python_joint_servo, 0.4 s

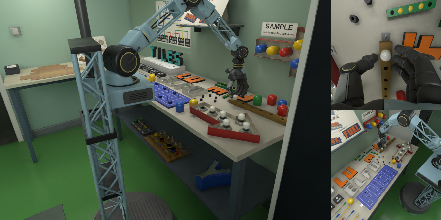R joints -18 55 -19 86 22 43 -15, 814 76 69, -1 0 -100, 100 9 -1, 42, tips 0 -34 176, 30 31 178, 0 32 178, -30 31 178. Torso joints 699. Camera -162 -1074 630, 34 84 -42, 92 -39 -4
arm.servo_j([-0.314, 0.957, -0.326, 1.503, 0.388, 0.752, -0.257])
arm.gripper.move(0.042)
arm.move_thumb(0.000, -0.034, 0.176)
arm.move_index(0.030, 0.031, 0.178)
arm.move_middle(0.000, 0.032, 0.178)
arm.move_ring(-0.030, 0.031, 0.178)
torso.move(0.699)

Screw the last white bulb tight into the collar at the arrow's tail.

arm.servo_j([-0.310, 0.973, -0.319, 1.500, 0.391, 0.735, -0.259])
